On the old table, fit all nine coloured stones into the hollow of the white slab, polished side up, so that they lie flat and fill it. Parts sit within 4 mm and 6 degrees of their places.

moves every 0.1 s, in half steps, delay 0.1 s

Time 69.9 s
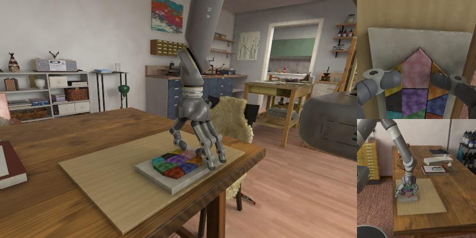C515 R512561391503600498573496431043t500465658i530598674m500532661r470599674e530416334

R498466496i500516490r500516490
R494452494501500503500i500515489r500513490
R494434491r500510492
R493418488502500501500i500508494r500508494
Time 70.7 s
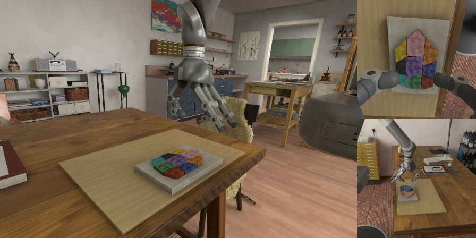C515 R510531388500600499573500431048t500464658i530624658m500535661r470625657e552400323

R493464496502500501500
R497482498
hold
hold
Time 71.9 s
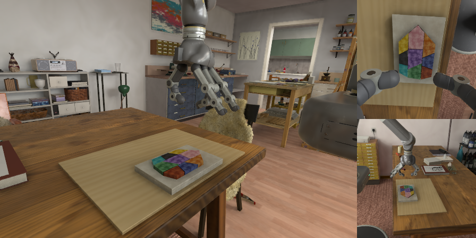C515 R509524387499600500573500431048t500464658i530624657m500535661r470624658e556398322

hold
hold
hold
hold
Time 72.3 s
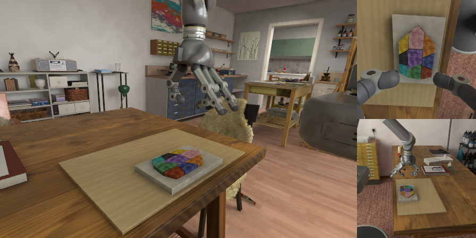C515 R509524387499600500573500431048t500464658i530624657m500535661r470624658e556398322

done
